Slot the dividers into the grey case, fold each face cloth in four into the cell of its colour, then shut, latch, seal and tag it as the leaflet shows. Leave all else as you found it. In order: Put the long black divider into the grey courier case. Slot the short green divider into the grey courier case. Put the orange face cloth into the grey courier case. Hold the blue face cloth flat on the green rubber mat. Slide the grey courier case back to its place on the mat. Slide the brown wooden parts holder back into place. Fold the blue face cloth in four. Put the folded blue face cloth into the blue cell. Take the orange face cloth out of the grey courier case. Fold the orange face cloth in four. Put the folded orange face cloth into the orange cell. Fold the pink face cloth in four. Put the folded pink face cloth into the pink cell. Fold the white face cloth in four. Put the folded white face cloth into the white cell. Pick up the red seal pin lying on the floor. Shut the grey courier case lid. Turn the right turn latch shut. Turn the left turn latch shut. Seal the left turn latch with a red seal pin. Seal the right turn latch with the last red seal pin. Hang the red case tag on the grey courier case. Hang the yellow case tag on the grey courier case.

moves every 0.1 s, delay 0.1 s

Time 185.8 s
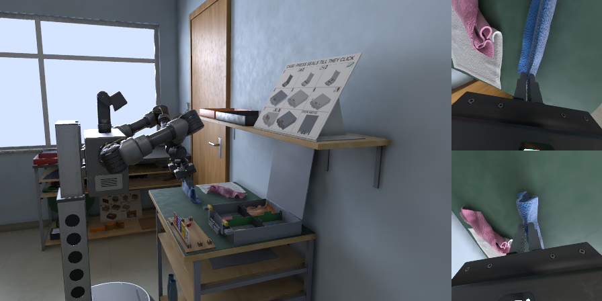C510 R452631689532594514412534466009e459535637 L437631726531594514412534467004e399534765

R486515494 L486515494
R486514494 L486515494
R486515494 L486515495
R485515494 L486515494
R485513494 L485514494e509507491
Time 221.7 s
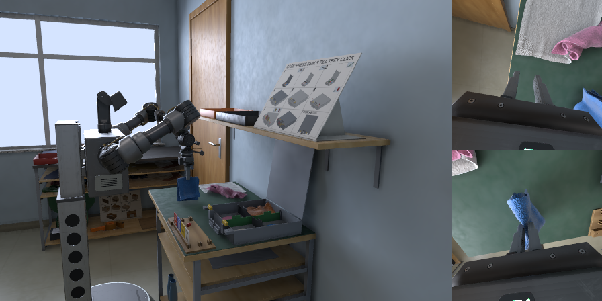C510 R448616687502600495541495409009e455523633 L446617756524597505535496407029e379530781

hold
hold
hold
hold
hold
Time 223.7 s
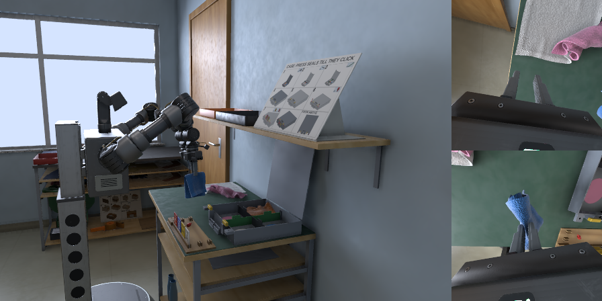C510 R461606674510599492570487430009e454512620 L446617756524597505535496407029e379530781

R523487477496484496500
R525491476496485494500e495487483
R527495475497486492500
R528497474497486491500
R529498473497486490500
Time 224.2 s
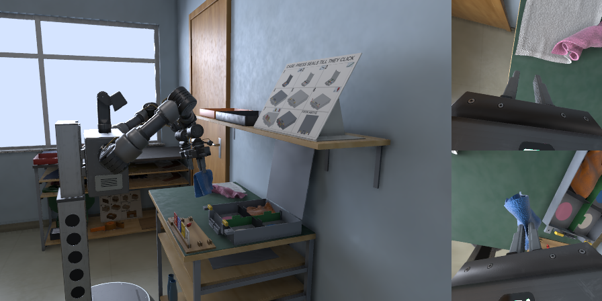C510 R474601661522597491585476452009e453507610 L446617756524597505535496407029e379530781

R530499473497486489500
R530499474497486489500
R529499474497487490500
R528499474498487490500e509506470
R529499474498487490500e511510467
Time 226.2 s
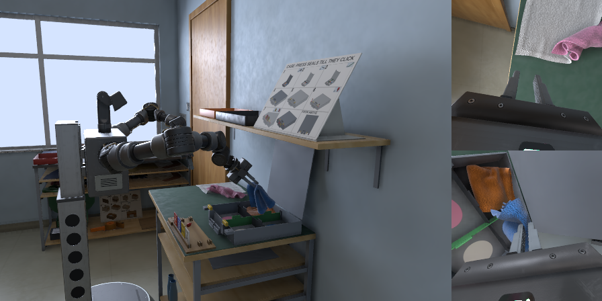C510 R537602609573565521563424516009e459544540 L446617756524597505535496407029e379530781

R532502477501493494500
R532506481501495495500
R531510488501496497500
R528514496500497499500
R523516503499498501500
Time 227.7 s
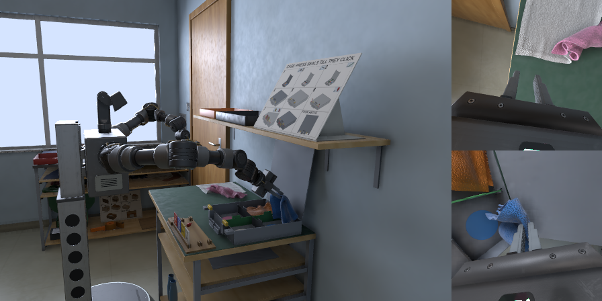C510 R562610600574560530556420522009e463554541 L446617756524597505535496407029e379530781

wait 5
R499501500499500501500
R498503500499500502500
R498505500498500504500
R498507499497500505500
R501506500497500506500
R504506502498500505500
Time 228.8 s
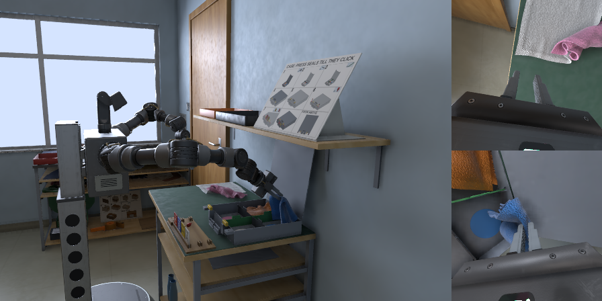C510 R562613600570566528561424524009e464553544 L446617756524597505535496407029e379530781

R506505503498500505500
R506506502497500505500
R507504503498500504500
R508504504498500504500
R509502504
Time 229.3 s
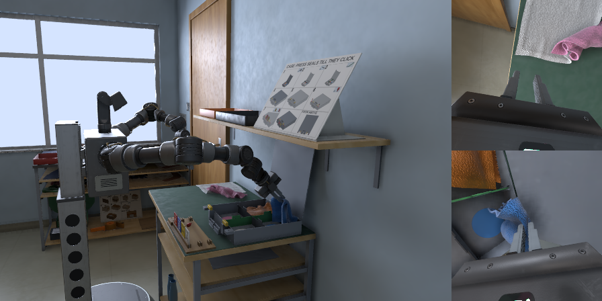C510 R565615601564572525567431527008e468552553 L446617756524597505535496407029e379530781

R508501503499500502500
R505501501
R503500501
hold
hold
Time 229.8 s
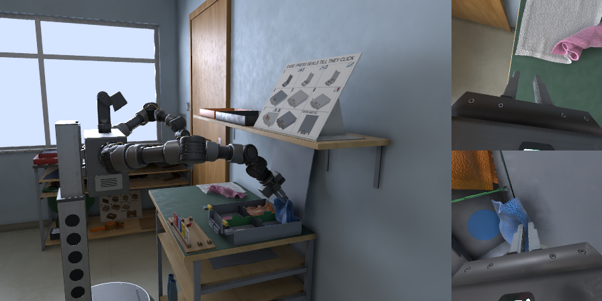C510 R568616602562574524569433528008e470552557 L446617756524597505535496407029e379530781

hold
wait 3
R499501500
R499502500
R498505499
R497506499500500501500
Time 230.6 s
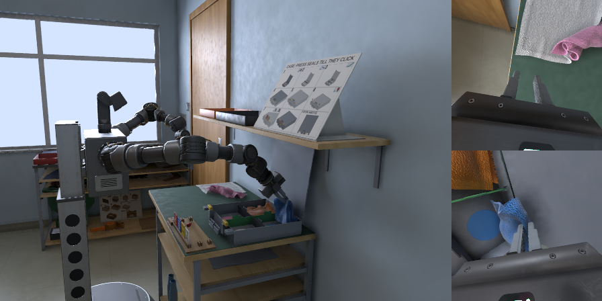C510 R568617602562574524569433528008e470553556 L446617756524597505535496407029e379530781

R495507498
R494507498
R492507497
R491506497501500500500
R491506497e496499491
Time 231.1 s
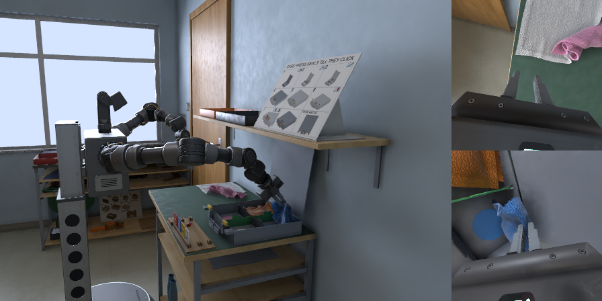C510 R565621601562575524569433528008e469554553 L446617756524597505535496407029e379530781

R491506496
R491506496
R491507497
R491507497
R491507497
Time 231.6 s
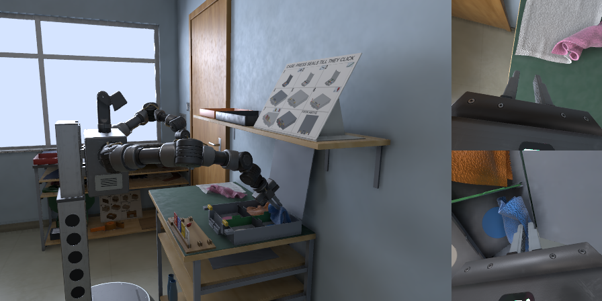C510 R560624599562574525569433527008e467555548 L446617756524597505535496407029e379529781

R491507496
R491507496
R492506497
R493505498
R495503498
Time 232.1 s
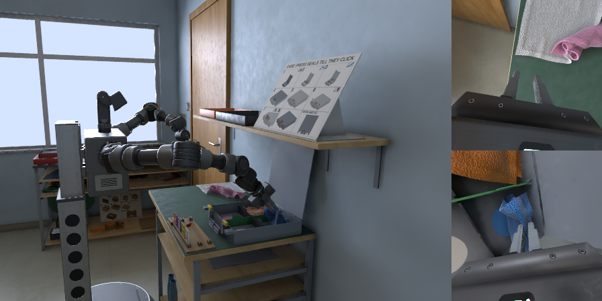C510 R556627598562574525569433527008e465556545 L446617756524597505535496407029e379529781

R497502499
hold
hold
hold
R499501500
R498501500499500501500
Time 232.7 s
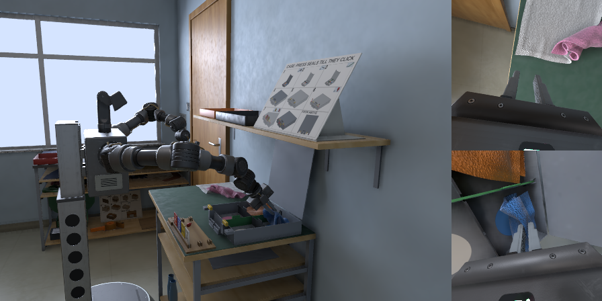C510 R555629597562574525569433527008e465556544 L446617756524597505535496407029e379529781

R497503499
R496504498499500502500
R494507497499500503500
R493508497498500504500
R493509497498500505500
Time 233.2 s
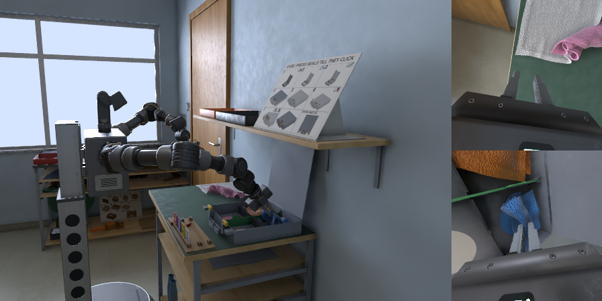C510 R552631596559578523572437529008e465557544 L446617756524597505535496407029e379529781

R493509497497500506500
R493510497497500507500
R493510498496500508500
R494509497497500508500
R494507498497500508500
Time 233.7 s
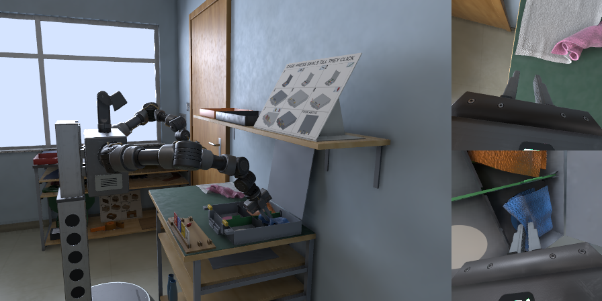C510 R549636595550585519578447532008e466556547 L446617756524597505535496407029e379529781

R496505498498500506500
R497502500499500503500
R499501500
hold
hold
hold
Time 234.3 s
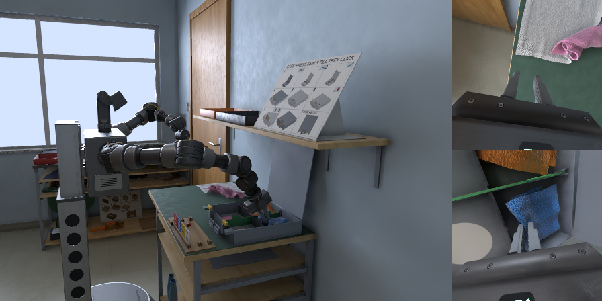C510 R548638594544588517582453533008e468556550 L446617756524597505535496407029e379529781

R500500500499500502512
R500500500498500505500
R500499500498500506500
R500499501498500505500
R500499500498500505500
R500499500498500505500
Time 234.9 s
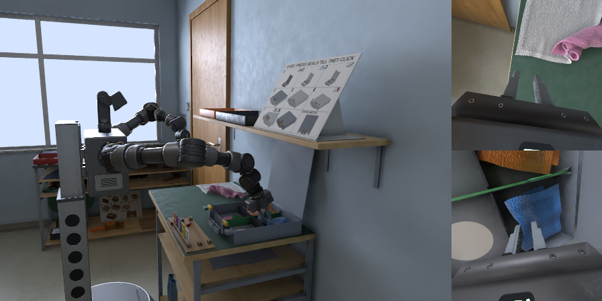C510 R548638594537592515585460534020e470554556 L446617756524597505535496407029e379529781

R500497500498501504500
R500495500498500503500
R500496500499500502500
hold
hold
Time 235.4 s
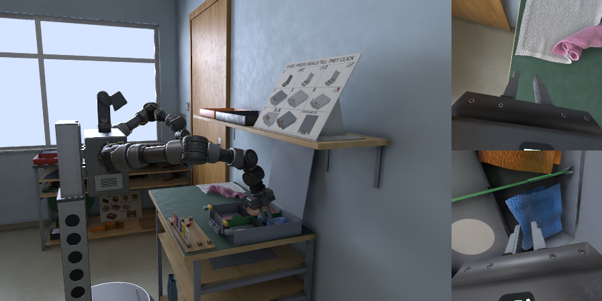C510 R548636594532594512587466535020e472553560 L446617756524597505535496407029e379529781

hold
R499498500
R499495500501500499500
R498491499501500497500
R497487499501500496500
R496484500502501495500
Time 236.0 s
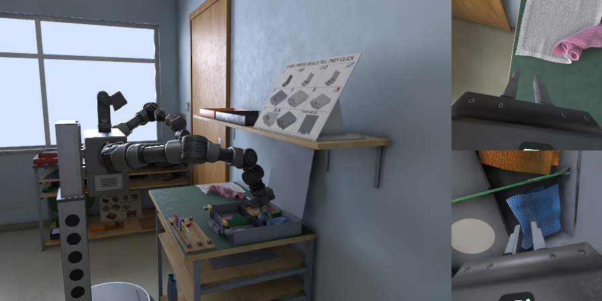C510 R548634594533593513587464534020e471552558 L446617756524597505535496407029e379529781

R495482503502502495500
R494482505502503494500
R493483507502504494500
R493485506502504495500
R495487506502504496500
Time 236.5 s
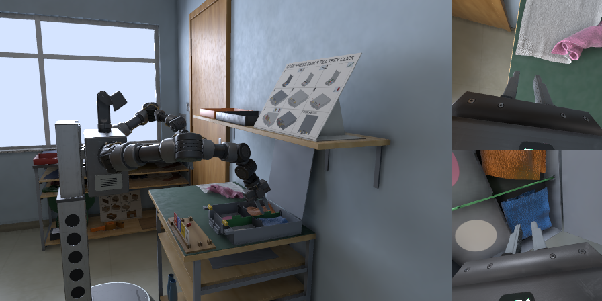C510 R545626596543589514584455529020e467549550 L446617756524597505535496407029e379529781

R497492504502503497500
R498495503501502498500
hold
hold
hold
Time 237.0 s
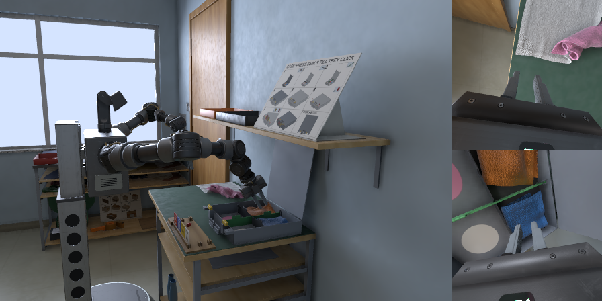C510 R543622598548587514583450524020e465548548 L446617756524597505535496407029e379529781

R499500503500499500513
R497501507
R495501514
R493502520499499501500
R491502526499498501500e506494516
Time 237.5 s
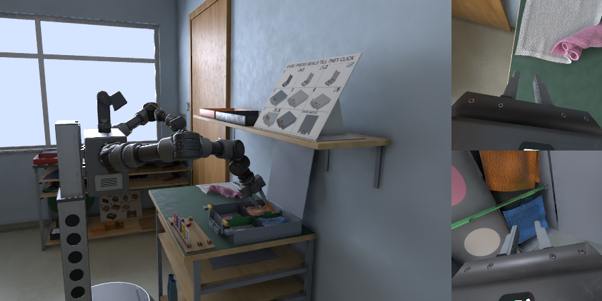C510 R541622603547587515583451526033e466547550 L446617756524597505535496407029e379529781

R490503529499498501500
R489503530500498501500
R490503530500498501500
R491503527500498501500
R492502523
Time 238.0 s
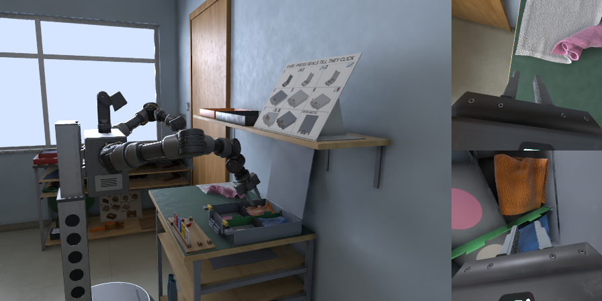C510 R537624616545588515583452529033e469546558 L446617756524597505535496407029e379530781

R494501517500499501500
R496501511
hold
hold
hold
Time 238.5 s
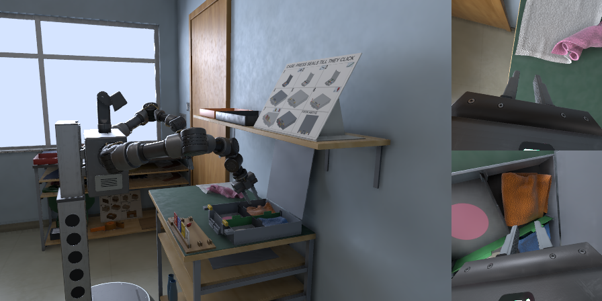C510 R534624623544588516583453530033e471545563 L446617756524597505535496407029e379530781

R500500502
R499501504499501501500
R499503506499503502500
R499505509499505502500
R498506512500506503500
R498507514500506503500
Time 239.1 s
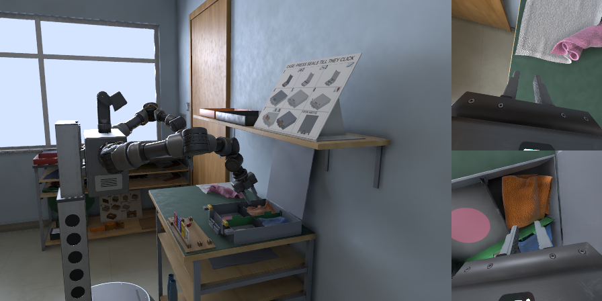C510 R534626626543589513586455526033e473546569 L446617756524597505535496407029e379530781

R498507514499506503500
R498507515499507504500
R498507515499507504500
R498508515499507504500
R497508515499507504500
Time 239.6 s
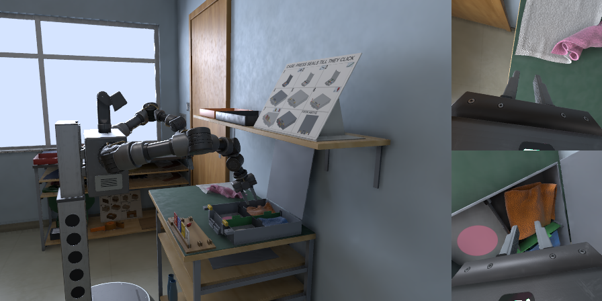C510 R533630633538592507591462516033e475547581 L446617756524597505535496407029e379530781

R497508514499506504500
R497508510499505507500
R496510506499503510500
R496512502499501513500
R496512500499500514500
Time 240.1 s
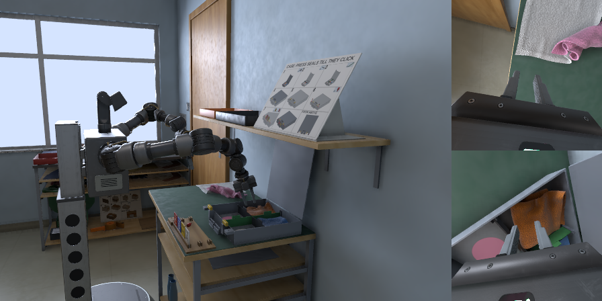C510 R531635639526597502596474508033e477551593 L446617756524597505535496407029e379530781

R496510499499500513500
R496508500499500511500
R497506500499500508500
R498504500500500505500
R499502500500500502500
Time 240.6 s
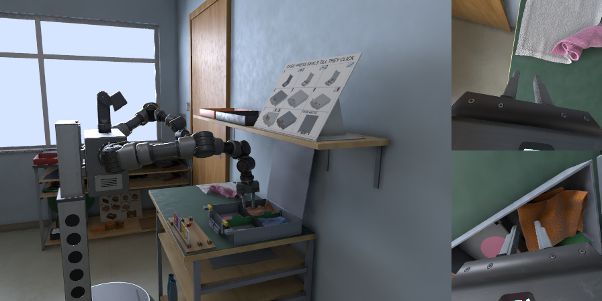C510 R529639639507600500599493509033e477554603 L446617756524597505535496407029e379530781

hold
hold
hold
hold
R500501500
R500503499
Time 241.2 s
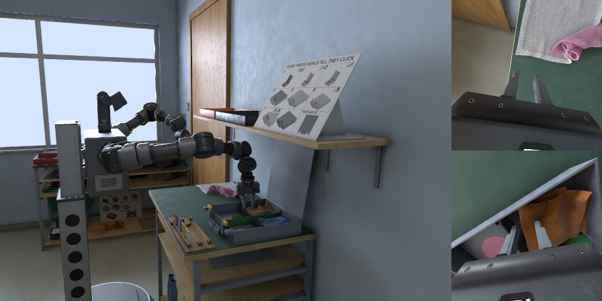C510 R529640639505600500600495509033e476555604 L446617756524597505535496407029e379530781

R500504499
R501505500500500501500
R501506500
R501506501
R501506500
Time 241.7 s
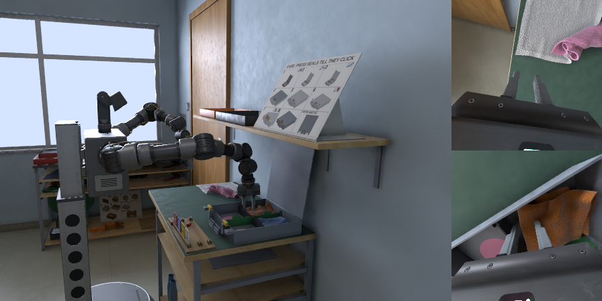C510 R530642639504600500600496508033e477557605 L446617756524597505535496407029e379530781

R502504500500500498500
R503503500500500495500
R504502500500500494500
R505502500501501494500
R505501500501501494500
